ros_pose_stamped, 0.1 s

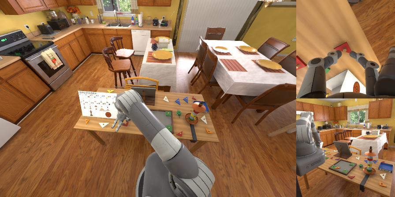R 490 458 63, -5 3 -100, -79 61 6, 23, tips 0 -24 175, 30 124 157, 0 22 178, -30 125 157. Base. Camera 18 166 998, 66 7 -75, 11 -99 0
pose: {position: {x: 0.4900, y: 0.4584, z: 0.0628}, orientation: {x: 0.441, y: -0.897, z: -0.023, w: 0.017}}
gripper: {position: 0.0228}
thumb: {thumb_x: 0.0000, thumb_y: -0.0239, thumb_z: 0.1754}
index: {index_x: 0.0303, index_y: 0.1243, index_z: 0.1573}
middle: {middle_x: 0.0000, middle_y: 0.0222, middle_z: 0.1784}
ring: {ring_x: -0.0303, ring_y: 0.1248, ring_z: 0.1569}
base: {forward: 0.0000, left: 0.0000, turn_left: 0.000}

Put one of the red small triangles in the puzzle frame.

pose: {position: {x: 0.4903, y: 0.4601, z: 0.0611}, orientation: {x: 0.441, y: -0.897, z: -0.026, w: 0.013}}
gripper: {position: 0.0225}
thumb: {thumb_x: 0.0000, thumb_y: -0.0237, thumb_z: 0.1754}
index: {index_x: 0.0303, index_y: 0.1237, index_z: 0.1574}
middle: {middle_x: 0.0000, middle_y: 0.0221, middle_z: 0.1784}
ring: {ring_x: -0.0303, ring_y: 0.1243, ring_z: 0.1570}
